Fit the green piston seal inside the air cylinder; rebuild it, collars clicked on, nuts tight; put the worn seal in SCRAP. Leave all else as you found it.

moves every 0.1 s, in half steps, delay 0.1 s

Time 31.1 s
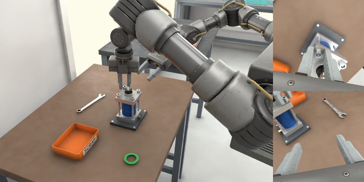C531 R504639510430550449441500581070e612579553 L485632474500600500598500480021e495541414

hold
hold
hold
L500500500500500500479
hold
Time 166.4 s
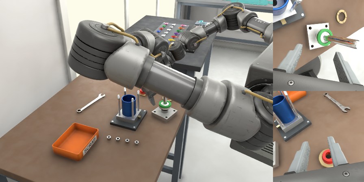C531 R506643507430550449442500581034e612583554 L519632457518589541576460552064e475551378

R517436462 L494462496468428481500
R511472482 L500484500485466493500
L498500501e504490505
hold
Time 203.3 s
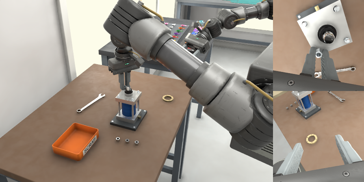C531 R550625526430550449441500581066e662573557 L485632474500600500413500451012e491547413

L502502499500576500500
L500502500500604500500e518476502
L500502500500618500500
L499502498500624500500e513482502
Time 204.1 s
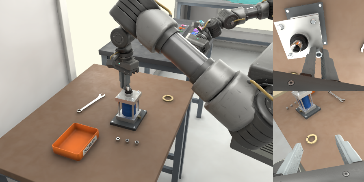C531 R550625526430550449441500581066e662573557 L485632474500600500438500578012e496541414

L500502500500624500500e500500500
L500502500500624500500e498504501
L498502501500624500500e497502499
L498502501500622500500e500500500
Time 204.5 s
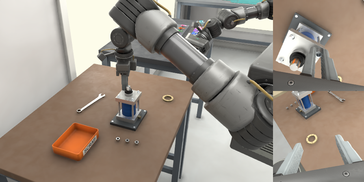C531 R550625526430550449441500581066e662573557 L485632474500600500520500598012e495541414

L498502501500624500500e498504501
L498502501500624500500e497504499
L498502501500624500500
L500502500500622500500e502498499
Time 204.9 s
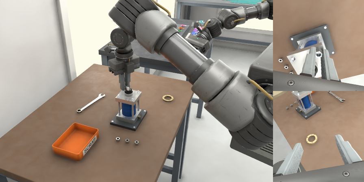C531 R550625526430550449441500581066e662573557 L485632474500600500588500547012e495542414

L500502500500622500500e497502499
L501502502500622500500e497502499
L501502502500624500500e498502501
L501502502500624500500e498504501
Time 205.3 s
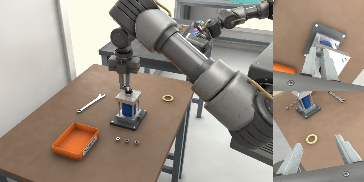C531 R550625526430550449441500581066e662573557 L485632474500600500593500464012e495541414

L501502502499624498500e500502500
L501502502499616498500e500502500
L500502500500602500500
L502502499500564500500
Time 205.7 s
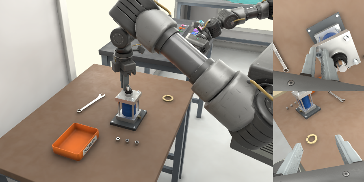C531 R550625526430550449441500581066e662573557 L485632474500600500536500407012e495541414

L502502499500528500500
hold
hold
L502502499500500500510
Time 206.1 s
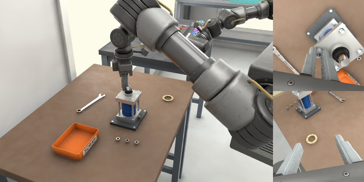C531 R550625526430550449441500581066e662573557 L485632474500600500516500401012e496540414

L502502499500500500509
hold
L500498500500498500500
hold
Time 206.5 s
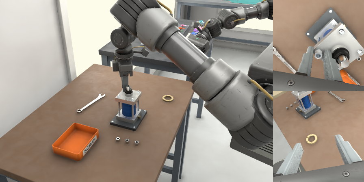C531 R550625526430550449441500581066e662573557 L485633474500600500516500401021e496540414

hold
hold
L500500500500464500500
L500500500500426500500
L498500501500400500500
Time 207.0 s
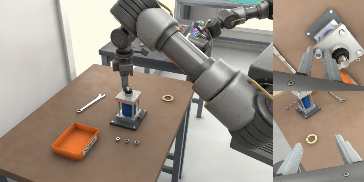C531 R550625526430550449441500581066e662573557 L486632474500600500524500403021e496541414

L498500501500390500500
L500500500500384500500
L501500497500384500500
L500500500500384500500e489518498
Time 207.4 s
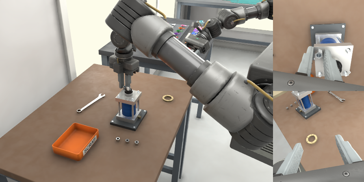C531 R550625526430550449441500581066e662573557 L485632474500600500578500438021e492545414

L500500500500384500500e494512500
L500500500500382500500e500500500
L500500500500382500500e500500500
L500498500500382500500e502498499
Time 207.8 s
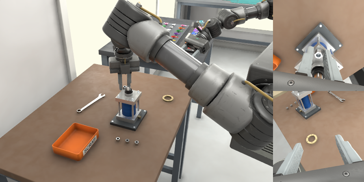C531 R550625526430550449441500581066e662573557 L485633474500600500597500525021e491548413

L502498499500382500500e502498499
L499500498500382500500e500498500
L500500500500384500500e500498500
L500500500500382500500
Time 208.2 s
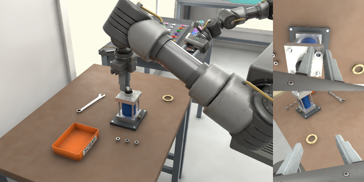C531 R550625526430550449441500581066e662573557 L485632474500600500556500583021e491548413

L500500500500384500500e501500502
L500500500500382500500e503498501
L502498499500382500500e503496501
L502498499500384500500e500500500
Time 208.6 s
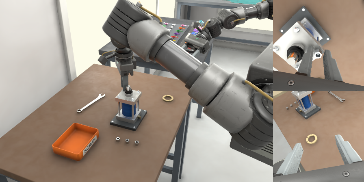C531 R550625526430550449441500581066e662573557 L485632474500600500466500594021e491548413

L499500498500382500500e500500500
L499500498500382500500e503498501
L500500500500384500500e501500502
L500498500500384500500e501498502
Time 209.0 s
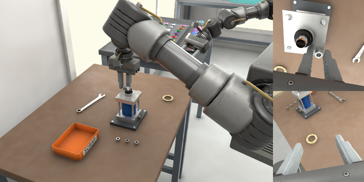C531 R550625526430550449441500581066e662573557 L485632474500600500408500539021e491548413

L500500500500382500500e501500502
L499500498500388500500e500500500
L500500500500400500500
L500500500500438500500
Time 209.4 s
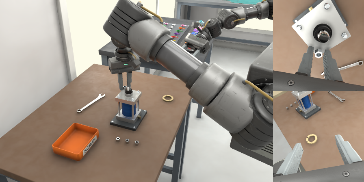C531 R550625526430550449441500581066e662573557 L485632474500600500408500460021e491548414

L500500500
hold
hold
L500500500500500500479
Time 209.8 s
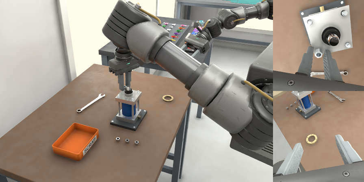C531 R550625526430550449441500581066e662573557 L485632474500600500423500437021e490549414

hold
hold
hold
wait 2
L502500499500536500500
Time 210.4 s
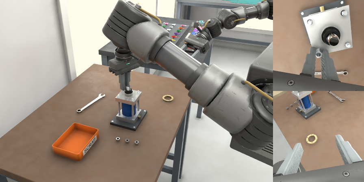C531 R550625526430550449441500581066e662573557 L485632474500600500423500436012e490549414

L502500499500574500500e509482497
L501500497500600500500
L501500497500610500500
L501500497500614500500e515474501
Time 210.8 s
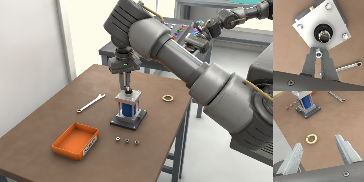C531 R550625526430550449441500581066e662573557 L485632474500600500403500475012e492546413

L499500498500618500500
L499500498500616500500
L499500498500616500500e510488503
L499500498498616501500e503500501
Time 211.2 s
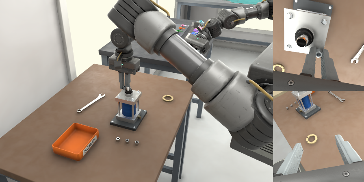C531 R550625526430550449441500581066e662573557 L485632474500600500415500553012e495542414

L499500498498618501500e498506501
L499500498500620500500
L500500500500616500500e501500502
L500500500500616500500
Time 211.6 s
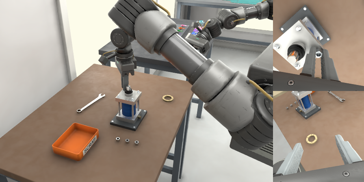C531 R550625526430550449441500581066e662573557 L485632474500600500482500598012e495541414

L500500500500616500500e500500500
L500500500500618500500e496504499
L500500500500618500500
L500500500500618500500e500500500
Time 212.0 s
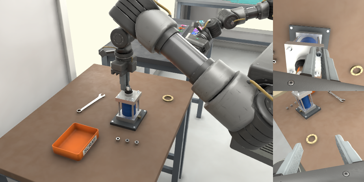C531 R550625526430550449441500581066e662573557 L485632474500600500560500580012e495541414

L500500500500616500500e497506499
L500500500500616500500
L500500500500618500500e500498500
L500500500500618500500e498502501
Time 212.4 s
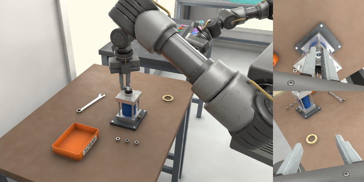C531 R550625526430550449441500581066e662573557 L485632474500600500599500510012e495541414

L500500500500618500500e497502499
L500500500500618500500e500500500
L500500500500618500500e500500500
L502500499500610500500
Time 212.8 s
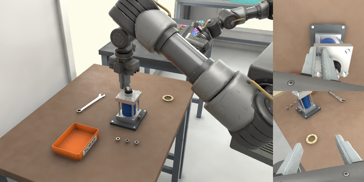C531 R550625526430550449441500581066e662573557 L485632474500600500581500441012e495541414

L502500499500600500500e507492502
L502500499500564500500
hold
hold
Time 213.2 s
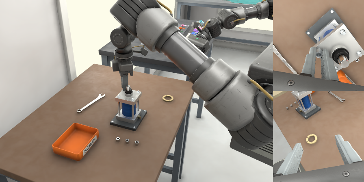C531 R550625526430550449441500581066e662573557 L485632474500600500518500402012e496540414

hold
L502500499500500500510
L502500499500500500509
hold
hold
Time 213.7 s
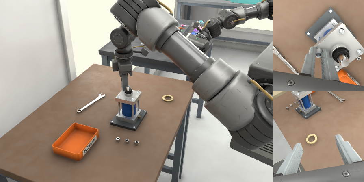C531 R550625526430550449441500581066e662573557 L485632474500600500516500401020e496540414

hold
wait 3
L500500500500464500500
L500500500500426500500
L499500498500398500500
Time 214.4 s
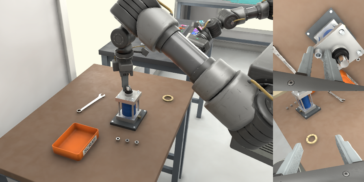C531 R550625526430550449441500581066e662573557 L486632474500600500524500403021e496541414

L497500499500390500500
L500500500500386500500
L500500500500384500500
L500500500500384500500
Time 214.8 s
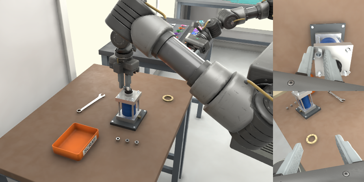C531 R550625526430550449441500581066e662573557 L485632474500600500584500446021e492545413

L500500500500382500500e494510500
L500500500500384500500e500500500
L502500499500382500500e502496499
L502500499500382500500e502498499
